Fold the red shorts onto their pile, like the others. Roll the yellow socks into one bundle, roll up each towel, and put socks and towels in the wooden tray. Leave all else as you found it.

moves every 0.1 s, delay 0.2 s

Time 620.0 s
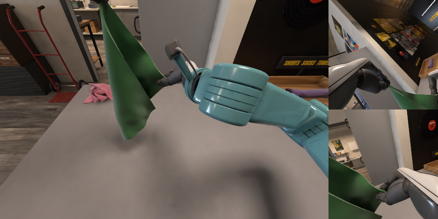C543 R501547332429557542548495588000t516537625i521549625m505546625e588555298 L469504331551573545446568451000t513455623i522452625m504456624e376516261 E500543

R519486495494491492500e519483493 L499508493499514503500
R518487494493492492500 L500508491499514503500
R516487493493492492500 L500509490499514503500
R514488491494492492500 L500509490499514503500e501504504
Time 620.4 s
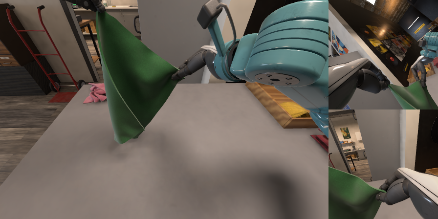C543 R509541330431567529537498593000t516537625i521549625m505546625e595548295 L468507328556576534436566460000t513455623i522452625m504456624e376520263 E500543

R513488489494492491500 L501509489499514503500e502503505
R512488487494493491500 L502508487499513503500e502505506
R511489484493493491500e505478496 L502509486498513504500
R510489482493493491500e507474494 L503509486498513504500
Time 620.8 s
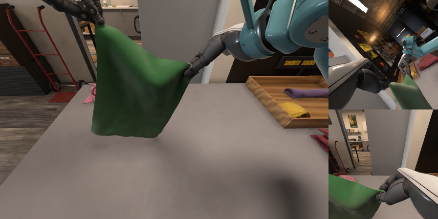C543 R517536325439578513525504597000t516537625i521549625m505546625e599540293 L468511322558579520425562475000t513455623i522452625m504456624e376523267 E500543

R510489481494493490500e506472493 L504510484499513505500
R509490481494493490500e504472492 L503510483499513505500
R507490480494493490500e502472492 L503510482499513504500
R506491479494493490500e501473492 L503510481500512504500
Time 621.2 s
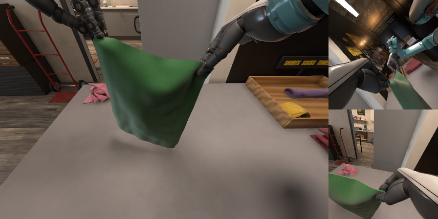C543 R521532317448586501517509598000t516537625i521549625m505546625e601531291 L469515316556582509419557487000t513455623i522453625m504456624e377524269 E500543

R505492478495493489500e499473492 L503510481500512504500e502501502
R505492477495493489500e498473491 L503509479500511504500e503506506
R503493476496494489500e496475492 L503509478500510504500e503510506
R503494477496494489500e495475491 L503509479500510503500
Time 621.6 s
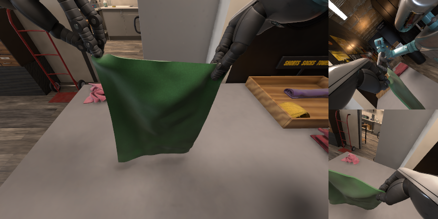C543 R524529308463592489508515598000t515537625i521549625m505546625e602520288 L471520308552586499415552503000t513455623i522453625m504456624e378525271 E500543

R501495480497495490500e495478492 L502506482500508502500
R501497485498496493500e496485494 L502505486500506502500
R501499492 L501503493
R501500498499500499500 L500501498
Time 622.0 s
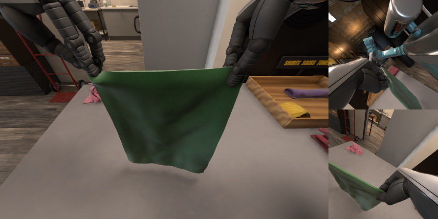C543 R526526298479596481503520598000t515538625i521549625m505546625e600509284 L472523298547588492413548515000t513455623i522453625m504456624e379528272 E500543

hold
hold
hold
hold
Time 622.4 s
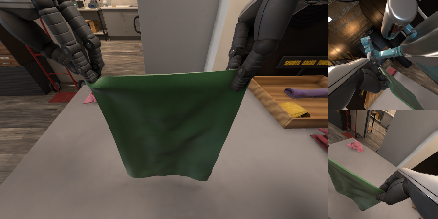C543 R526526295483596480502521598000t515538625i521549625m505546625e599507283 L472524296546588491413547517000t513455623i522453625m504456624e379528272 E500543

hold
hold
hold
hold
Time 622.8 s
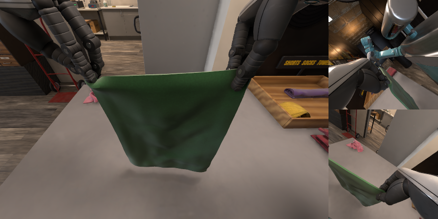C543 R526526295483596480502521598000t515538625i521549625m505546625e599507283 L472524296546588491413547517000t513455623i522453625m504456624e379528272 E500543

hold
hold
hold
hold
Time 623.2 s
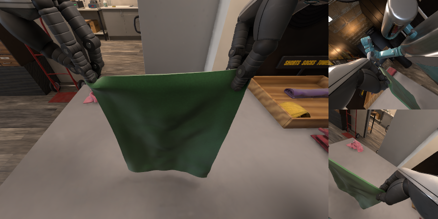C543 R526526295483596480502521598000t515538625i521549625m505546625e599507283 L472524296546588491413547517000t513455623i522453625m504456624e379528272 E500543

hold
hold
hold
hold
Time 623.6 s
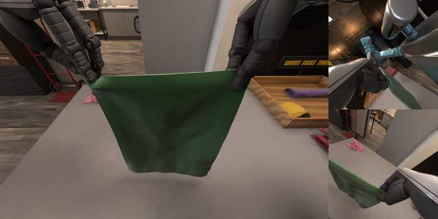C543 R526526295483596480502521598000t515538625i521549625m505546625e599507283 L472524296546588491413547517000t513455623i522453625m504456624e379528272 E500543

hold
hold
hold
hold
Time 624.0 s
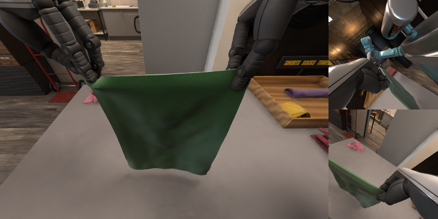C543 R526526295483596480502521598000t515538625i521549625m505546625e599507283 L472524296546588491413547517000t513455623i522453625m504456624e379528272 E500543

hold
hold
hold
hold
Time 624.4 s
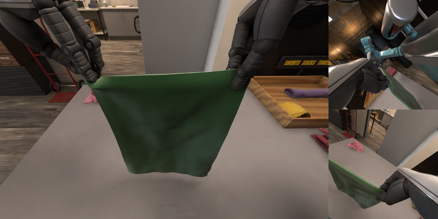C543 R526526295483596480502521598000t515538625i521549625m505546625e599507283 L472524296546588491413547517000t513455623i522453625m504456624e379528272 E500543

hold
hold
hold
hold
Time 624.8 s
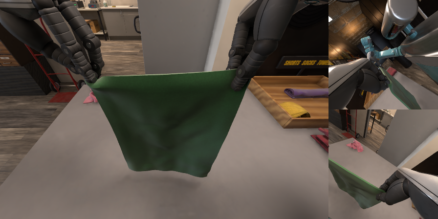C543 R526526295483596480502521598000t515538625i521549625m505546625e599507283 L472524296546588491413547517000t513455623i522453625m504456624e379528272 E500543

hold
hold
hold
hold
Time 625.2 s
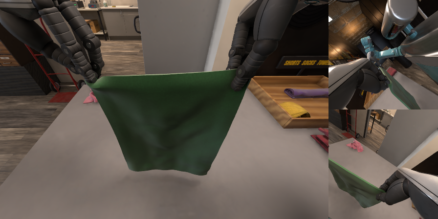C543 R526526295483596480502521598000t515538625i521549625m505546625e599507283 L472524296546588491413547517000t513455623i522453625m504456624e379528272 E500543

hold
hold
hold
hold
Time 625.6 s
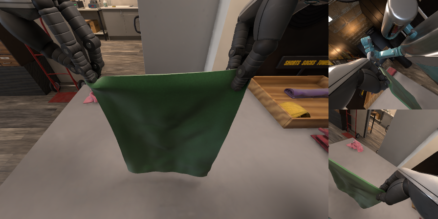C543 R526526295483596480502521598000t515538625i521549625m505546625e599507283 L472524296546588491413547517000t513455623i522453625m504456624e379528272 E500543

hold
R499501494499499499500e502494495 L500500494
R499504487498499499500e503489490 L500501487
R499508481497500498500e507487486 L500505481
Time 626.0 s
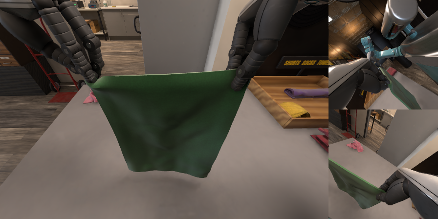C543 R526526295483596479502521598000t515538625i521549625m505546625e600506282 L472524296546588491413547517000t513455623i522453625m504456624e379528272 E500543

R499514480496500498500e504491490 L500510480
R499520489e505501497 L499517489
R500524502500499500500 L500522502499498500500
R501523513502499500500 L500522513500497500500
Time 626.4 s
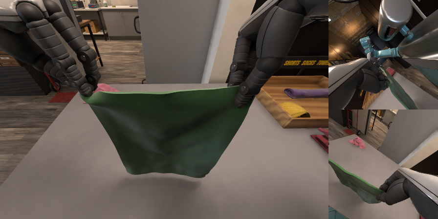C543 R526531288485596475502525597000t515538625i521549625m505546625e602503279 L472527289546588491413547517000t513455623i522453625m504456624e375530267 E500543

R501519519503500500500 L500519520501496500500
R500514522505500500500 L500514525501496500500
R501511524508500500500 L501511527502497500500
R501511525509500500500 L501512526503497500500
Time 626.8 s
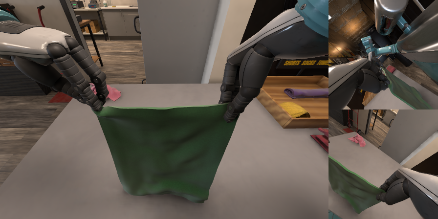C543 R526540294486597478502522598000t515538625i521549625m505546625e603509281 L472536295547588494413547513000t513455623i522453625m504456624e375533268 E500543

R501513523508500500500 L501514525504496500500e502503504
R500516520508500499500 L500516523504496500500e502502503
R500518519509500500500 L500518522505497500500
R500519518509500500500 L500520521505497500500
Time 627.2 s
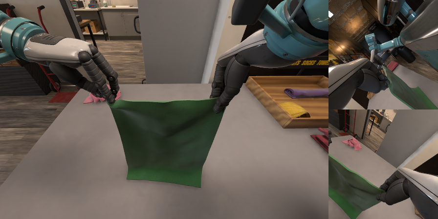C543 R526545304486599490501510599000t515538625i521549625m505546625e604513282 L472542306547588500412547510000t513455623i522452625m504456624e377535271 E500543

R501520518508500500500 L501522520504497500500
R501521518507500500500 L501522520504497500500
R500522517507500500500 L500522519504498500500
R500522516507500500500 L500522518504498501500
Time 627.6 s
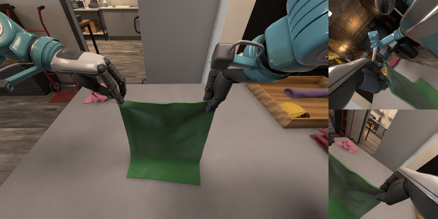C543 R526553312486599501501499600000t515538625i521549625m505546625e605517284 L472550315547588506412546510000t513455623i522452625m504456624e378538272 E500543

R500523517507500500500 L500523517504498501500
R501524516507500500500 L501523517503498500500e503506504
R501524516507500500500 L501524517503498500500
R501523516507501500500 L500524517504498501500
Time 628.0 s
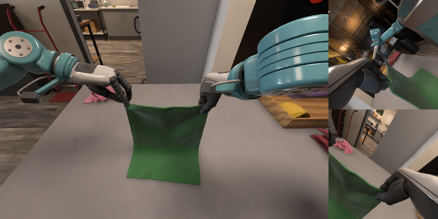C543 R527564321487598512501488599000t515538625i521549625m505546625e606526286 L472561324546588513411545510000t513455623i522452625m504456624e379543275 E500543

R500523516506501500500 L500524517504498501500
R500524516506500500500 L500523518503498501500
R501524516507500500500 L501523518503498501500
R501523517507500500500 L501523518504498501500
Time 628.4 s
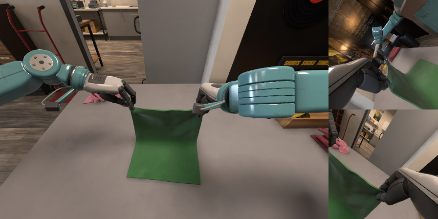C543 R527574328487597521502479598000t515538625i521549625m505546625e606533288 L473571332545587519411544510000t513455623i522452625m504456624e382547277 E500543

R500522517507500500500 L500523518504498500500
R500522518507500500500 L500522519504498500500
R500522518507500500500 L501522519503498501500e508508507
R501522518507500500500e497514502 L500522519503498501500e508507507
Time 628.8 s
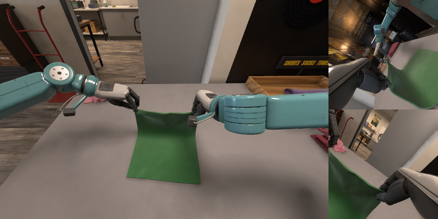C543 R527584336487594531502469595000t515538625i521549625m505546625e606541289 L473581340544586524410543509000t513455623i522452625m504456624e385553280 E500543

R501522518507500500500e497514502 L500522519504498500500e509510506
R500521519508500500500e495516502 L500522519504498500500
R500522518508500500500e497518501 L501522520504498501500
R501522518509500500500e495518501 L501522520504498501500
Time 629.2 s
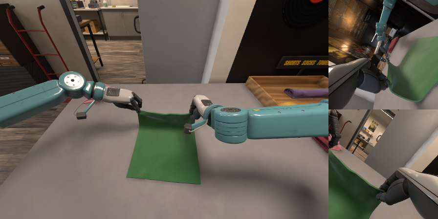C543 R527592343487591539502461592000t515538625i521549625m505546625e605546289 L473590347543586529410542509000t513455623i522452625m504456624e388556282 E500543

R501522518510500500500 L500521519505498501500
R500520518511500500500 L500521518506498501500
R500519516512500500500 L501520518506498502500
R501515512511500500500 L501514514505499502500
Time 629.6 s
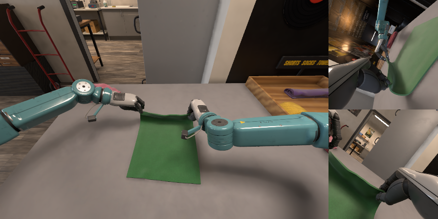C543 R527602352487585551502449586000t515538625i521549625m505546625e602554290 L473599356541584535409541510000t513455623i522452625m504456624e393561285 E500543

R501511508508500500500 L501509509504499502500
R500505504 L500504504
hold
R500500500
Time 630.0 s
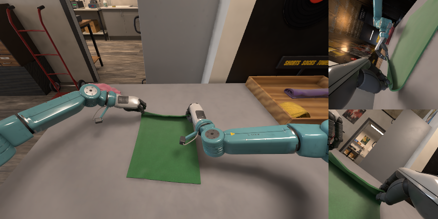C543 R527608358488576563501436577000t515538625i521549625m505546625e599562290 L473606363538582542408537511000t513454623i522452625m504455624e398565287 E500543

L500500500
hold
L500500500501500500500
hold
R500500500501500500500
R500500498 L500500498501500500500
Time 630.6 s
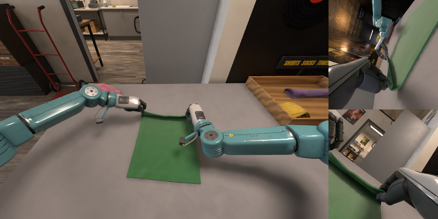C543 R527608358488576563502436577000t515538625i521549625m505546625e599562290 L473606363538582543408537511000t513454623i522452625m504455624e398565287 E500543

R500500496502501500500 L500500495502501501500
R500500493504501500500 L499501491504502501500
R499501491505502500500e497504501 L498502487506502501500
R499501490504502500500 L498502485507502501500
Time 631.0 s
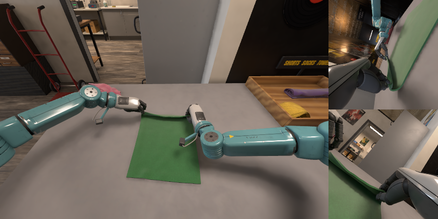C543 R527608357488575565502434575000t515538625i521549625m505546625e599564289 L473606361538581544408536513000t513454623i522452625m504455624e396565286 E500543

R499500490504502500500 L499502486507502501500
R499501490 L499503486506502501500
R499502490502501499500 L499505486506502501500e490499491
R499502491502501499500 L499506487505502501500e492500492
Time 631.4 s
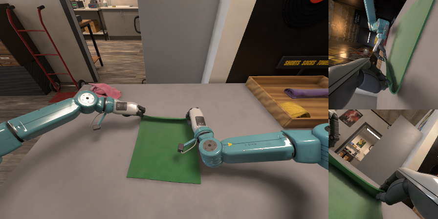C543 R527608353490571570504430571000t515538625i521549625m505546625e598565289 L473607356538578550408534518000t513454623i522452625m504455624e392566282 E500543

R499503492502501500500 L499507487505502501500
R500503493 L500507489504501501500
R500502495 L499505492503501501500
R500501497 L500503496
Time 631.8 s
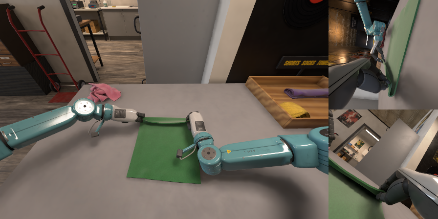C543 R527609349491569572505428569000t515538625i521549625m505546625e598567289 L473609350539574555408531524000t513454623i522452625m504455624e388567278 E500543

hold
hold
hold
R500498500 L498498499
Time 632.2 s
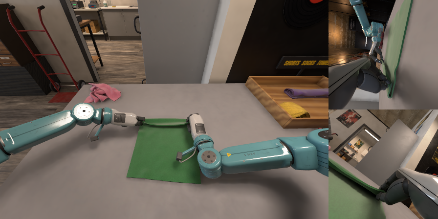C543 R527610348491569572505428569000t515538625i521549625m505546625e598568288 L472610348538573557408529525000t513454623i522452625m504455624e387568276 E500543

R500497499t503529487i498483491m500494495 L497496498t505478489i497516492m500505496
R500497499t501513495i500497498m500505499 L498496498t503495497i499502498m500494500
Rt500497499i500508499m500514500 Lt502512501i500488501m500487501
Rt500492500i499514501 Lt502516501i500484501m500485502
Rt500490500i499513499m500515500 Lt503520503i500484501m500491501
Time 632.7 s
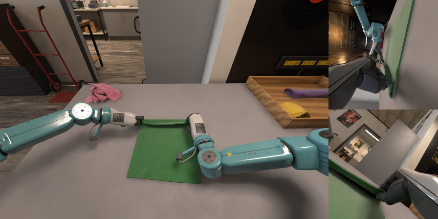C543 R527609348491569572505428569000t515538625i522551626m504547625e598568288 L472609348539573557408529525000t513454623i522452625m503454624e386567276 E500543

Rm500508500 Lt502514502i499490500m500492501
Rt500498500i500502500m500503501 Lt500504500i499498499m501495500
Ri500499501 Lt500499500i499501500
R500500499 L499500500i500502500
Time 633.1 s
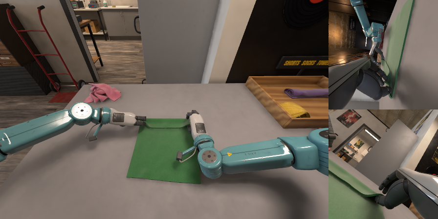C543 R527609348491569572505428569021t515529624i521565625m504565625e598568288 L472609348538573557408529525021t515472625i521434626m504439625e386567276 E500543

R500500494 L497498496t500498500
R500499489 L495496492i500501500
R500497487499500500500 L495493490
R500496488497500500500 L495492490
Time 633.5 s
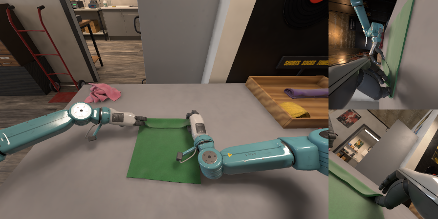C543 R527608346491569572505428569019t515530624i521564626m504564626e598568288 L471608347538573557408529525019t515470624i521436625m504436625e384566274 E500543

R500493489494500500500e503492502 L497491491
R500491491492500500500 L497491493
R500494495494500500500 L499494496
hold
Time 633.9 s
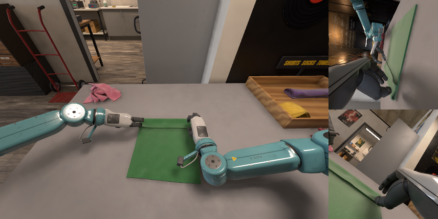C543 R527606341491573568505432574019t515530624i521564626m504563626e600566288 L469605342538573557408529525019t515470624i521436625m504436625e381564272 E500543

hold
L500500500
Rt500498500i500502500m500502500 L500500500499499500500t500502500i500498500m500498500
R499498500498500500500 L501498500498496501500
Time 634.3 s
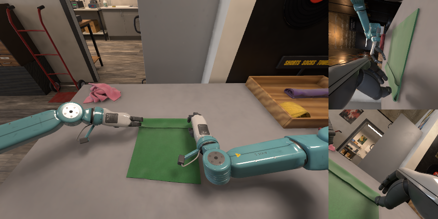C543 R527605340491576565505435576019t515530624i521564626m504563626e601565288 L469604342538573557408529525019t515470624i521437625m504436625e381563271 E500543

R498496501496500500500 L502496501496493501500
R498495502494500500500 L503495502493490502500e500477508
R498494503492500500500 L504493503491487503500
R498493504491500500500 L504492503490485503500
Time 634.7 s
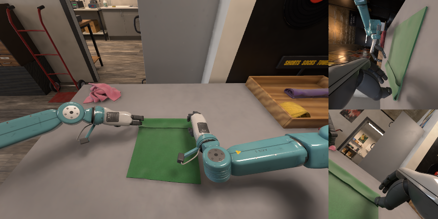C543 R526604340491578562505438579022t515528624i521565626m504565626e600564288 L469603342533576556406529517022t515472624i521435625m504435625e380561272 E500543

R498493504491500500500 L504493502490484502500
R498494504491500500500 L505493503490484502500
R498494504491500500500 L505494503489484502500
R498495504491500500500 L505495504490484501500
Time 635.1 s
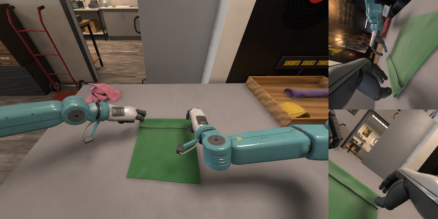C543 R525602341491586550505450587023t515528624i521566626m504565626e600559290 L471600343517585549404525489022t515472624i521435625m504434625e383546279 E500543

R497496504492500500500 L505496505490484501500e509500510
R497497504492500500500 L505496505490484501500
R498497505491500500500e495488505 L505496505491484501500
R497497505491500500500 L505497505491484500500
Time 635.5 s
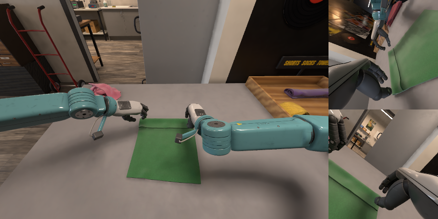C543 R524600342491591540505461592023t515528624i521566626m504565626e600556291 L472598344506592539408520466022t515472624i521435625m504434625e386546282 E500543

R497498505491500500500 L505499505490484500500
R498500505491500500500 L505500505490484500500
R498500506491500500500 L505500505491484500500
R498500506491500500500 L505500505491484500500
